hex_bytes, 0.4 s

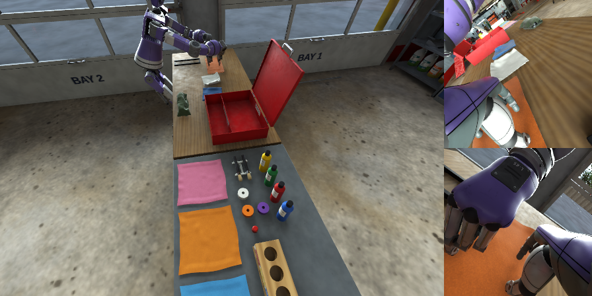R -44 851 1816, -1 100 3, -17 -3 98, 27, tips 15 18 124, 15 76 125, 6 43 74, -10 40 66. L -145 850 1798, 0 100 -3, -17 3 98, 27, tips 15 -18 124, 15 -76 125, 6 -43 75, -10 -41 66. Base. Camera 1734, -1 76 64, 100 2 0

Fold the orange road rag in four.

8037FD82E800800800B818008008008008008008008008008008008008027FB82A800800800B78800800800800800800800800800800800800800800800
